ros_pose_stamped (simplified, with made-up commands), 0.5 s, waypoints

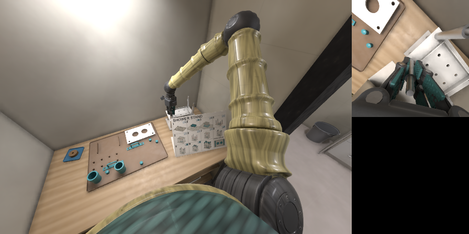R 732 -440 195, 0 0 -100, 22 -97 0, 14. Base. Head -36 43. Camera 118 -49 828, 59 -42 -68, -58 -81 0
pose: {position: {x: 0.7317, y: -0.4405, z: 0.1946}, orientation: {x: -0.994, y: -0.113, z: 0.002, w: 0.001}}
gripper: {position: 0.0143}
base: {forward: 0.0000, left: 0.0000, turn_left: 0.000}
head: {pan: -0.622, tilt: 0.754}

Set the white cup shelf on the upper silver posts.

pose: {position: {x: 0.7316, y: -0.4401, z: 0.2021}, orientation: {x: -0.994, y: -0.113, z: 0.001, w: 0.002}}
gripper: {position: 0.0335}
head: {pan: -0.620, tilt: 0.753}
